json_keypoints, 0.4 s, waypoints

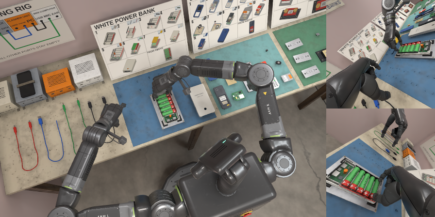R 538 55 44, 0 0 -100, 6 100 0, 22, tips 17 20 124, 20 72 125, 6 43 74, -10 40 66, -21 39 59. L 484 266 100, 20 -17 -97, -74 62 -26, 50, tips 15 -3 125, 16 -91 125, 7 -44 74, -10 -40 66, -22 -39 59. Base. Camera 55 209 1279, 32 -10 -94, -34 -94 -1
{"right": {"points": [537.9, 54.8, 164.4, 537.1, 33.5, 44.4, 539.6, 75.8, 44.3], "thumb": [16.9, 20.3, 124.3], "index": [20.4, 72.3, 125.3], "middle": [6.1, 43.2, 73.9], "ring": [-9.7, 40.0, 65.8], "little": [-21.4, 38.9, 59.4]}, "left": {"points": [460.6, 286.5, 216.2, 458.2, 288.1, 91.3, 510.0, 244.8, 109.2], "thumb": [15.3, -2.7, 124.6], "index": [15.6, -91.3, 125.4], "middle": [6.5, -43.6, 73.8], "ring": [-9.8, -40.0, 66.0], "little": [-21.6, -39.3, 59.0]}, "base": [0.0, 0.0, 0.000]}

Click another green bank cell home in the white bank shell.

{"right": {"points": [517.2, 52.5, 166.2, 516.6, 32.1, 46.1, 519.1, 73.9, 46.3], "thumb": [16.6, 21.4, 124.3], "index": [21.4, 72.3, 125.3], "middle": [6.1, 43.3, 73.4], "ring": [-9.7, 40.0, 66.0], "little": [-21.0, 39.2, 59.6]}, "left": {"points": [460.5, 286.1, 217.4, 458.1, 287.8, 92.4, 510.1, 244.3, 110.5], "thumb": [15.3, -2.6, 124.6], "middle": [6.5, -44.0, 73.2], "ring": [-10.0, -39.9, 65.3], "little": [-20.8, -39.3, 58.5]}, "base": [0.0, -0.1, 0.000]}
